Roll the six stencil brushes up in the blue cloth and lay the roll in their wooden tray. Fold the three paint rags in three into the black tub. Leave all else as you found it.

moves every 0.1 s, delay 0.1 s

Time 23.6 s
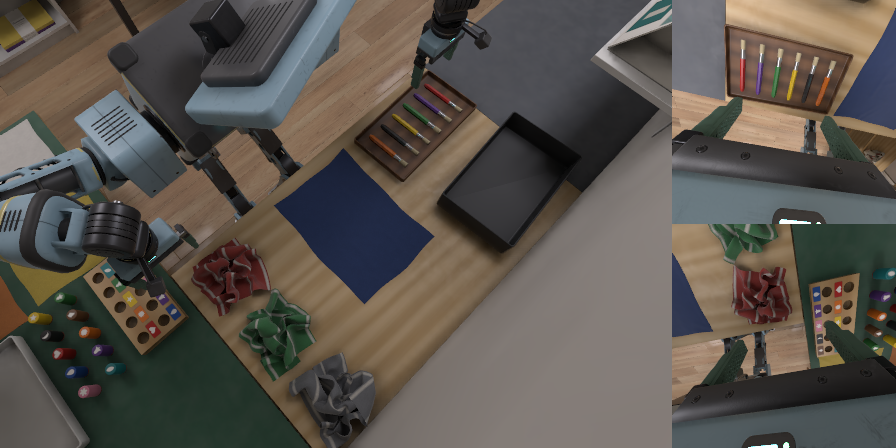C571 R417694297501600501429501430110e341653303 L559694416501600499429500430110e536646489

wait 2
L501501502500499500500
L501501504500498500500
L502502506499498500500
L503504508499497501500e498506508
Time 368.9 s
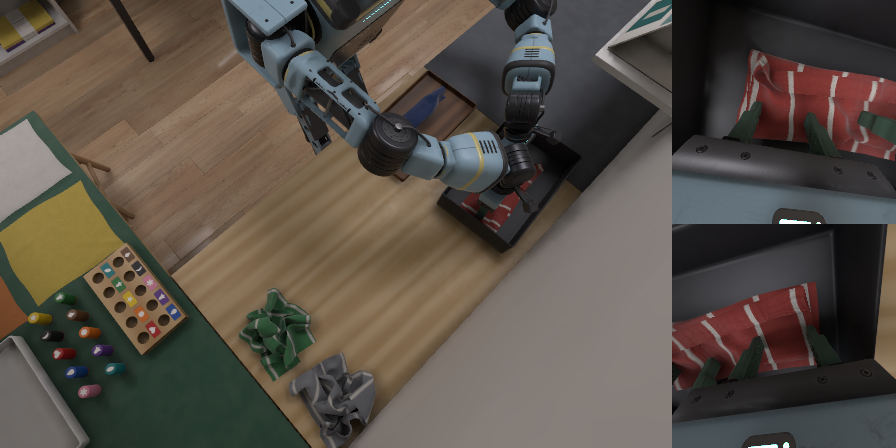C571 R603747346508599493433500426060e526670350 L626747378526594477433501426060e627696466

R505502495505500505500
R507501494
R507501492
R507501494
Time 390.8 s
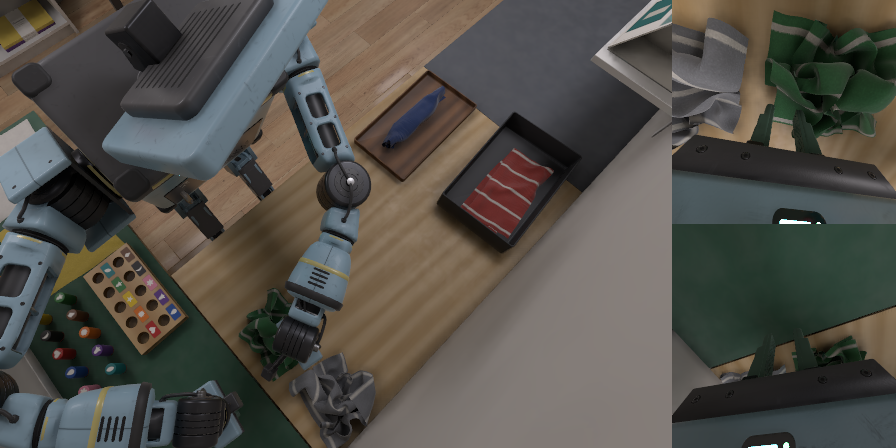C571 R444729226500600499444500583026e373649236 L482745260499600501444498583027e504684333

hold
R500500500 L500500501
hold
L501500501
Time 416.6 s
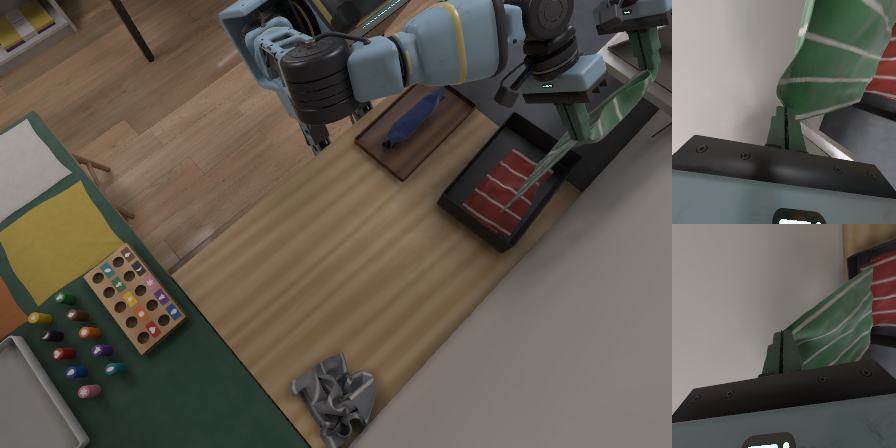C571 R600639335557565450462575554001e496614342 L639639371558565451462575554002e633636464

hold
hold
hold
hold
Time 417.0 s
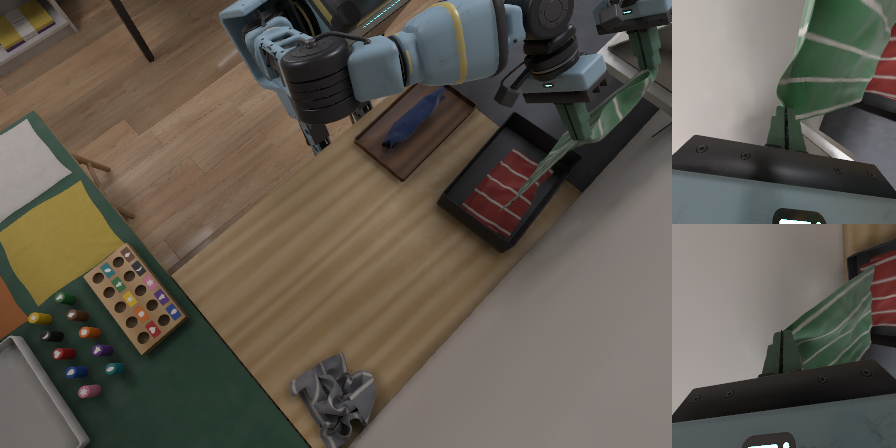C571 R600639335557565450462575554001e496614342 L639639372557565451462575554002e633636464

hold
hold
hold
R503501498 L502502500
R506501497500499500500 L504504499500499500500
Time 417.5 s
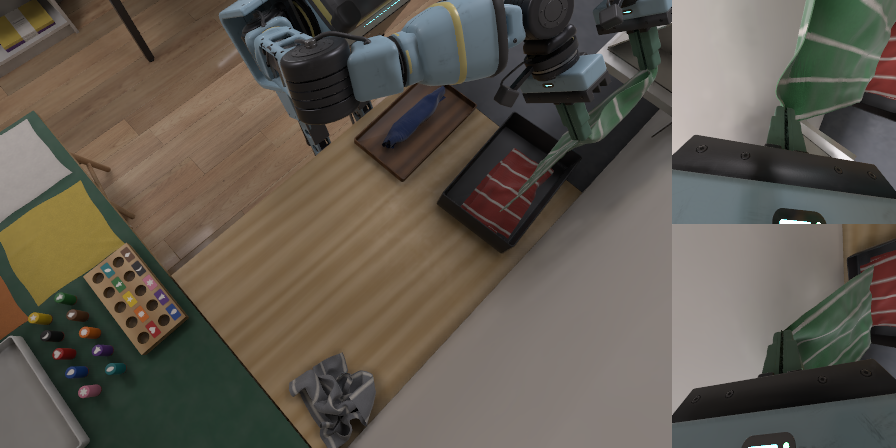C571 R600639335557565450462575554001e496614342 L639639372557565451462575554002e633636464

R509503495500498500500 L506506499500498500500
R510504494501497500500 L507508499500497500500
R511505493501497500500 L508509498500497501500
R511506494500497500500 L507510498500497501500
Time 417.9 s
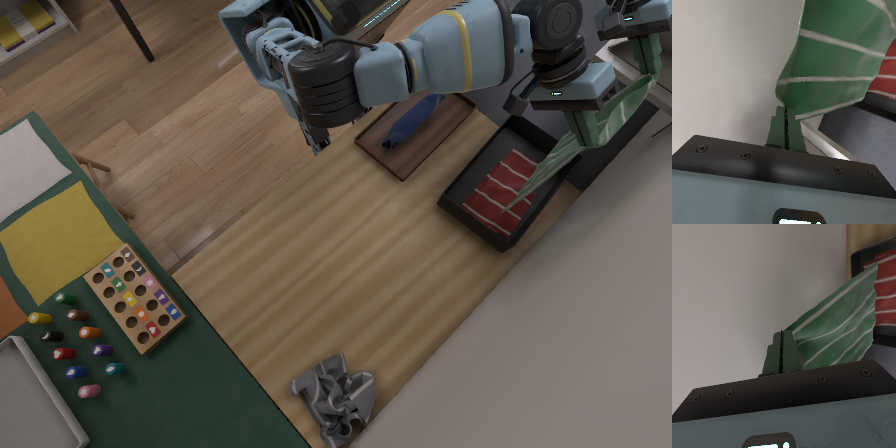C571 R603640333559565452460575553001e498616342 L641641371559565452461575553002e634637464

R510507495500497501500 L507511498501497500500
R508508495500497501500 L506512498501497500500
R507509495 L505512498
R505510495501499500500 L504513497500499501500
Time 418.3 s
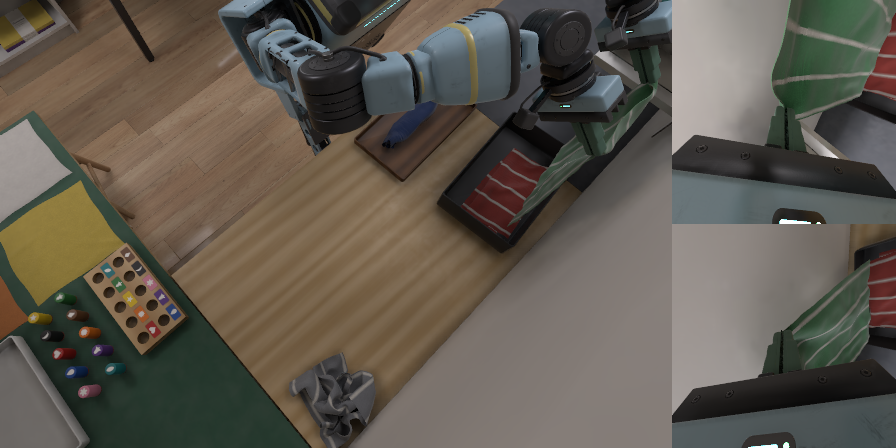C571 R608643331560566455457574552001e501619342 L644646370560566456457574552002e634639462

R504512497 L503513497
R503513498 L502513497
R502513498500500501500 L502513498501500500500
R501513499 L502512499
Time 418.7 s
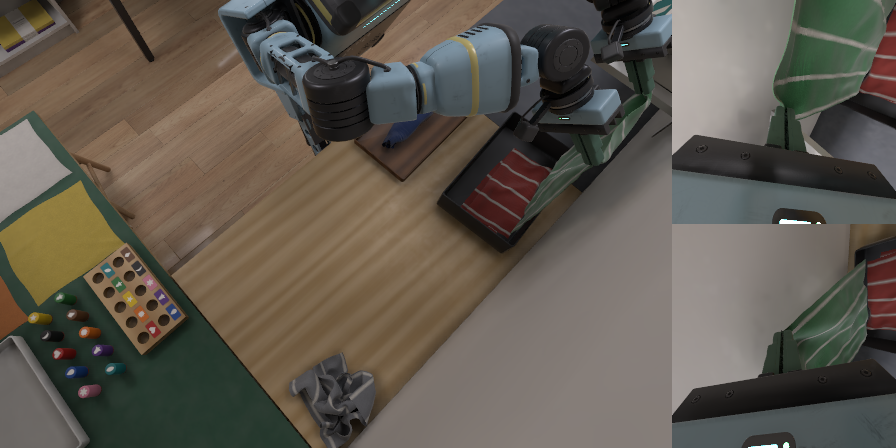C571 R610649329560567456456573552001e502622341 L646653369560567456456573552002e634642462

R501511499 L502509499
R500507499 L501506499
R500503500 L500503500500500501500
hold
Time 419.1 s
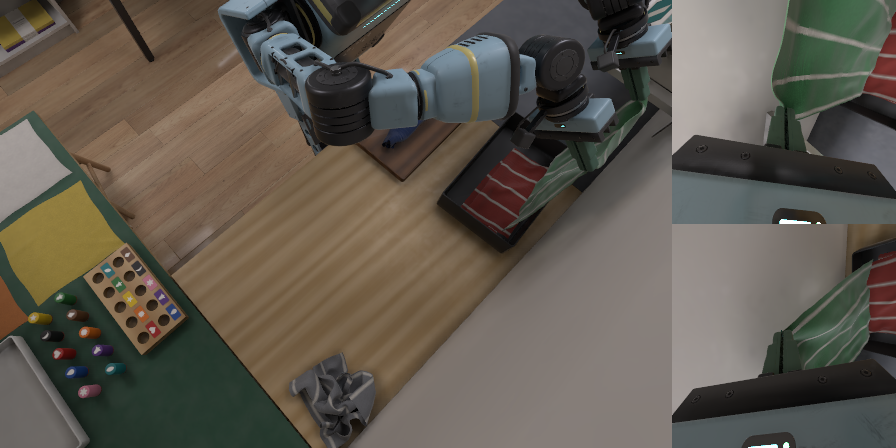C571 R610653328560567456456573552001e503624340 L647656368560567457456573553002e635644462

L500500500
hold
hold
hold
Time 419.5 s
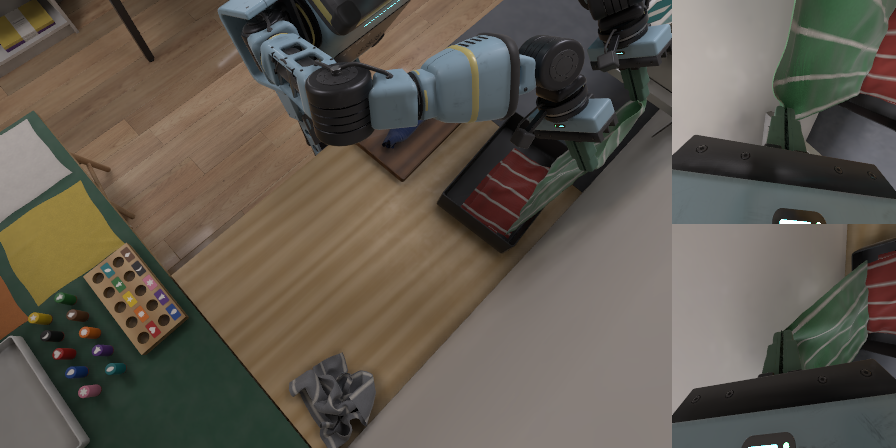C571 R610653328560567456456573552001e503624340 L647656368559568457455572553002e635644462

hold
R499499499
hold
R500500500
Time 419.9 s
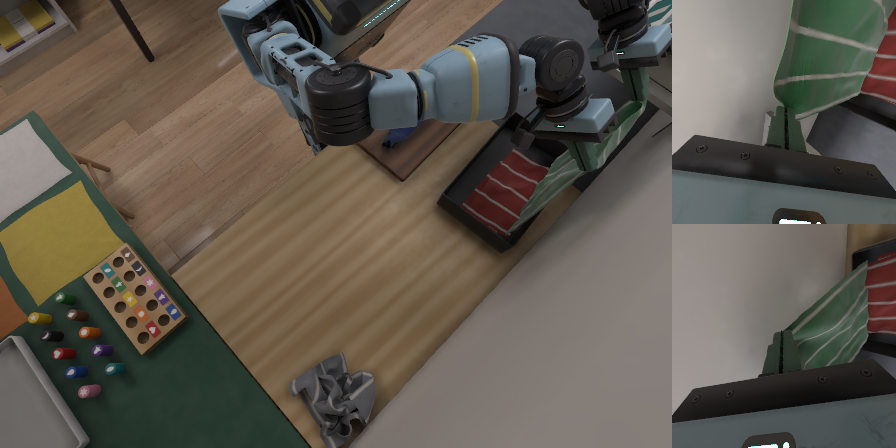C571 R610653328560567456456573552001e503624340 L647656368559568457456572553002e635644462

hold
hold
hold
hold
hold
